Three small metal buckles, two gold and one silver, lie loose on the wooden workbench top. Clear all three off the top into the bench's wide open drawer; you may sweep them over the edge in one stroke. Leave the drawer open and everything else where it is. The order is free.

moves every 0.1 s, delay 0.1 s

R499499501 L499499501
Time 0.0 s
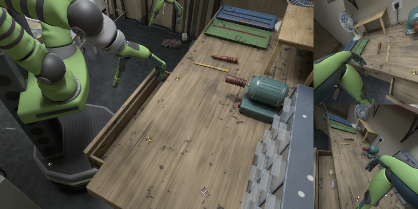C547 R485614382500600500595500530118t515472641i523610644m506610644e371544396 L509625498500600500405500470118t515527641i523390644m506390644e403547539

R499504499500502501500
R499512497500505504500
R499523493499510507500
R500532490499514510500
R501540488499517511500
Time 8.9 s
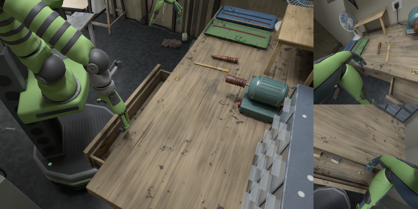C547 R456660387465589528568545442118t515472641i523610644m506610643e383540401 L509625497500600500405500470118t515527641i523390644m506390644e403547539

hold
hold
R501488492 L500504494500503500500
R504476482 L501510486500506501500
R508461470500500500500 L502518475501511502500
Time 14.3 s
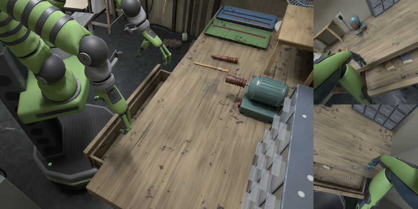C547 R461640370464589528568545442118t515472641i523610644m506610643e380541400 L493651468492599507406490532118t515528641i523389644m506390643e411551536

L496467510
L497482505
hold
hold
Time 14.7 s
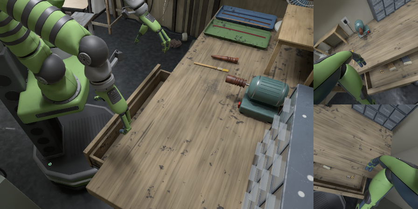C547 R461640370464589528568545442118t515472641i523610644m506610643e380541400 L492640471492599507406490532118t515528641i523389644m506390643e408550539

hold
hold
hold
hold
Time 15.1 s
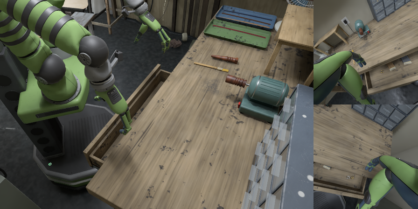C547 R461640370464589528568545442118t515472641i523610644m506610643e380541400 L492640471492599507406490532118t515528641i523389644m506390643e408550539

hold
hold
hold
hold
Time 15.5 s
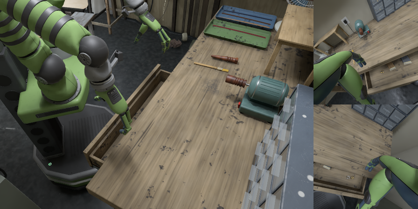C547 R461640370464589528568545442118t515472641i523610644m506610643e380541400 L492640471492599507406490532118t515528641i523389644m506390643e408550539

L499499501
done
